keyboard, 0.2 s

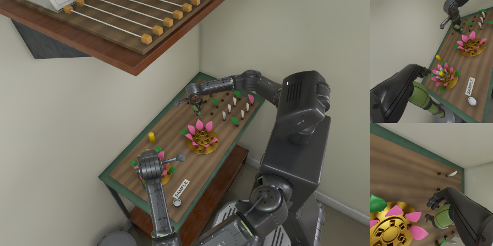R 34 1087 935, 36 90 -26, -26 37 89, 18, tips 15 31 124, 23 63 125, 6 64 125, -10 40 66, -22 40 59. L -151 882 486, 0 100 0, 31 0 -95, 96, tips 15 12 123, 21 -106 124, 4 -106 125, -13 -107 122, -28 -104 102. Base. Camera 1192, -3 78 63, 100 4 0

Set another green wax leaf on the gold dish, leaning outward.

R> d10 r1 w26 k4 q5 thumb 0 -1 0 index 0 1 0
